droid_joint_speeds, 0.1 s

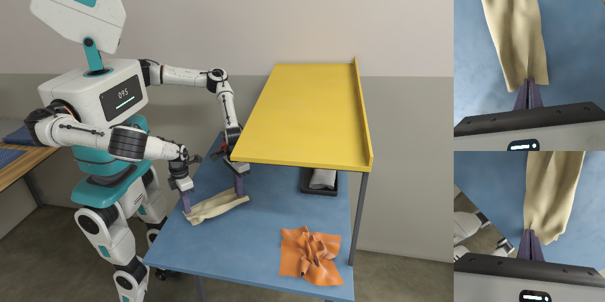R joints 92 7 -127 107 80 -54 52, 325 -21 15, 0 0 -100, 77 -64 0, 2. L joints 79 26 -108 84 82 -67 -69, 482 132 14, 0 0 -100, -77 64 0, 4. Torso joints 409. Base. Camera 887 -815 841, -36 77 -52, 92 37 -9

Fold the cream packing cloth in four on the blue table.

[0.04, 0.02, 0.03, 0.05, 0.03, -0.03, 0.01, 1.00, 0.01, 0.01, 0.00, 0.02, 0.00, -0.01, 0.01, 0.95, 0.000, 0.000, 0.000, 0.00]
